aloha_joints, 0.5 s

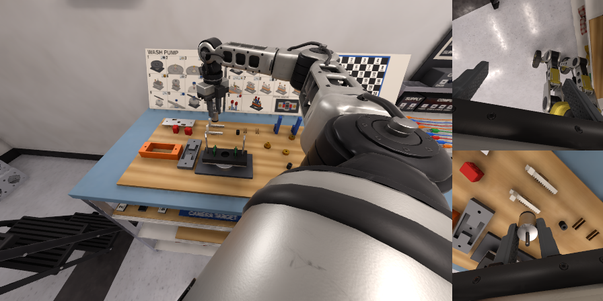R joints 92 68 -90 82 -90 92 20, 464 -447 126, 1 -1 -100, -11 -99 1, 27. L joints 14 120 12 114 128 -101 27, 288 364 328, 0 0 -100, 0 -100 0, 110. Torso joints 385. Base. Head -51 45. Camera 92 -63 441, 45 -55 -70, -77 -63 0
[0.250, 2.087, 0.215, 1.988, 2.240, -1.764, 0.476, 1.00, 1.607, 1.195, -1.566, 1.427, -1.572, 1.603, 0.345, 0.24, 0.385, 0.000, 0.000, 0.000, -0.885, 0.781]

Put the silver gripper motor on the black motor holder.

[0.251, 2.086, 0.214, 1.988, 2.239, -1.763, 0.476, 1.00, 1.621, 1.423, -1.507, 2.017, -1.520, 1.669, 0.220, 0.15, 0.385, 0.000, 0.000, 0.000, -0.884, 0.781]
